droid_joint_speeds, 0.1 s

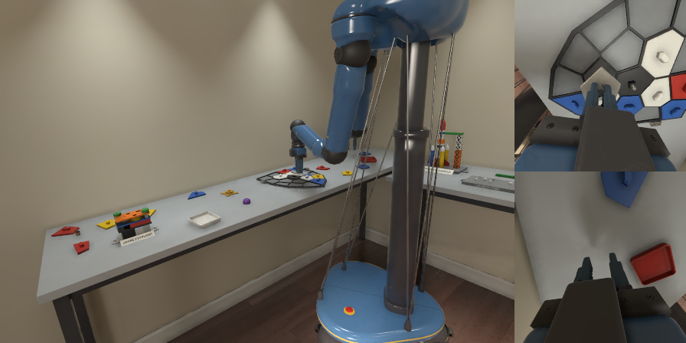R joints 78 21 86 0 -106 20, 181 -682 66, 0 0 -100, -99 14 0, 34. L joints -46 10 100 0 -111 82, 366 -79 67, 0 0 -100, 60 -80 0, 12. Torso joints 699. Base. Camera -37 1227 445, 43 -86 -26, -90 -42 -8

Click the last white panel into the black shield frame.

[0.21, 0.26, -0.41, 0.00, 0.14, -0.21, 0.64, -0.01, 0.00, 0.00, 0.00, 0.00, 0.01, 1.00, 0.000, 0.000, 0.000, 0.00]
